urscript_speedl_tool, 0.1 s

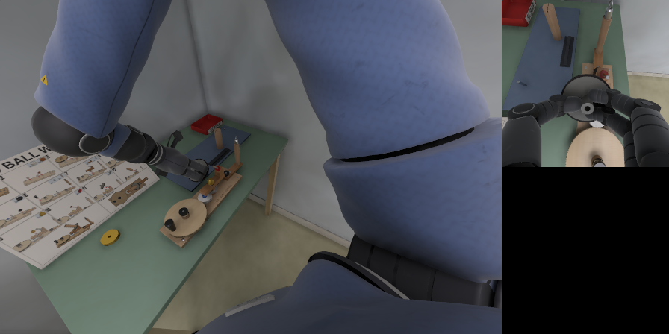R -198 435 424, 28 82 49, 86 0 -50, 5, tips 0 -16 158, 15 13 160, -15 10 160. Base. Camera 577, 0 70 71, 100 0 0

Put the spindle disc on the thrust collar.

speedl(in_tool([0.044, 0.047, 0.007, 0.00, 0.00, 0.00]), a=5)
rq_move(255)
set_thumb([0.000, 0.000, 0.000])
set_index([0.000, 0.000, 0.000])
set_middle([0.000, 0.000, 0.000])
set_base([0.000, 0.000, 0.00])
